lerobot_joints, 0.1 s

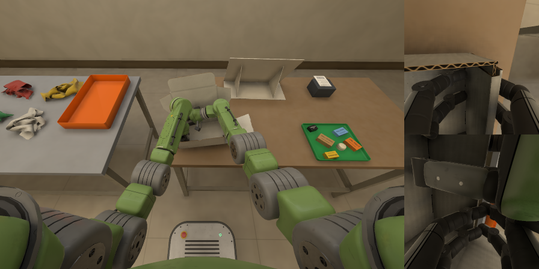R joints -11 45 10 21 89 -83 -84, 651 130 76, 7 88 -47, -17 48 86, 0, tips 18 13 136, 18 19 151, -18 17 150, -18 8 140. L joints -12 10 49 38 35 -124 -34, 565 125 22, 0 14 -99, -4 99 14, 9, tips 18 11 145, 18 -14 145, -18 -14 145, -18 11 145. Torso joints 701. Base. Head 0 55. Camera 101 -1 737, 57 0 -82, 0 -100 0
{"right_j1.pos": -10.9, "right_j2.pos": 45.1, "right_j3.pos": 10.4, "right_j4.pos": 20.5, "right_j5.pos": 88.6, "right_j6.pos": -83.1, "right_j7.pos": -83.8, "right_grip.pos": 0, "right_thumb_x.pos": 18.1, "right_thumb_y.pos": 13.2, "right_thumb_z.pos": 136.3, "right_index_x.pos": 18.4, "right_index_y.pos": 19.0, "right_index_z.pos": 151.1, "right_middle_x.pos": -18.4, "right_middle_y.pos": 16.6, "right_middle_z.pos": 150.4, "right_ring_x.pos": -18.4, "right_ring_y.pos": 7.7, "right_ring_z.pos": 140.4, "left_j1.pos": -12.5, "left_j2.pos": 10.1, "left_j3.pos": 48.9, "left_j4.pos": 38.5, "left_j5.pos": 34.9, "left_j6.pos": -123.6, "left_j7.pos": -33.7, "left_grip.pos": 7, "left_thumb_x.pos": 18.3, "left_thumb_y.pos": 10.8, "left_thumb_z.pos": 145.1, "left_index_x.pos": 18.4, "left_index_y.pos": -14.0, "left_index_z.pos": 145.1, "left_middle_x.pos": -18.4, "left_middle_y.pos": -13.7, "left_middle_z.pos": 145.1, "left_ring_x.pos": -18.4, "left_ring_y.pos": 10.8, "left_ring_z.pos": 145.1, "t1.pos": 701.0, "forward.pos": 0.0, "left.pos": 0.0, "turn_left.pos": 0.0, "pan.pos": 0.0, "tilt.pos": 55.1}

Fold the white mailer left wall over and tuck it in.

{"right_j1.pos": -11.1, "right_j2.pos": 46.9, "right_j3.pos": 7.1, "right_j4.pos": 19.3, "right_j5.pos": 87.8, "right_j6.pos": -81.9, "right_j7.pos": -86.0, "right_grip.pos": 0, "right_thumb_x.pos": 18.0, "right_thumb_y.pos": -3.7, "right_thumb_z.pos": 147.0, "right_index_x.pos": 18.4, "right_index_y.pos": 4.2, "right_index_z.pos": 146.8, "right_middle_x.pos": -18.4, "right_middle_y.pos": 4.1, "right_middle_z.pos": 146.4, "right_ring_x.pos": -18.4, "right_ring_y.pos": -3.9, "right_ring_z.pos": 146.4, "left_j1.pos": -12.5, "left_j2.pos": 10.8, "left_j3.pos": 48.4, "left_j4.pos": 38.1, "left_j5.pos": 34.8, "left_j6.pos": -123.3, "left_j7.pos": -33.8, "left_grip.pos": 5, "left_thumb_x.pos": 18.2, "left_thumb_y.pos": 9.6, "left_thumb_z.pos": 144.7, "left_index_x.pos": 18.4, "left_index_y.pos": -13.3, "left_index_z.pos": 144.3, "left_middle_x.pos": -18.4, "left_middle_y.pos": -14.1, "left_middle_z.pos": 146.0, "left_ring_x.pos": -18.4, "left_ring_y.pos": 7.3, "left_ring_z.pos": 143.5, "t1.pos": 700.0, "forward.pos": -0.1, "left.pos": -0.1, "turn_left.pos": 0.0, "pan.pos": 0.1, "tilt.pos": 55.1}
